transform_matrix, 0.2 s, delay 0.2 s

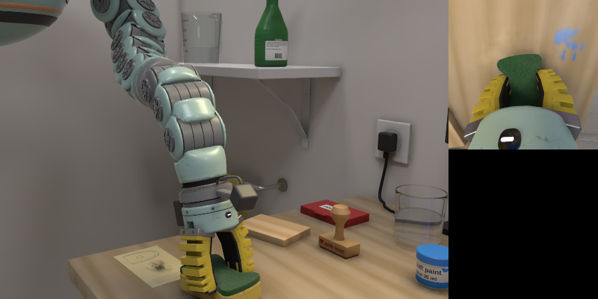R 214 -472 27, 5 -26 -96, -98 -18 -1, 41. Camera -99 -963 309, 53 82 -19, 84 -54 0
matrix: 0.174 -0.983 0.055 0.214 -0.948 -0.183 -0.261 -0.472 0.267 -0.006 -0.964 0.027; gripper: 0.041

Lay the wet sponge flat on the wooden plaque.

matrix: 0.197 -0.979 0.056 0.266 -0.942 -0.205 -0.266 -0.433 0.271 0.000 -0.962 0.062; gripper: 0.038
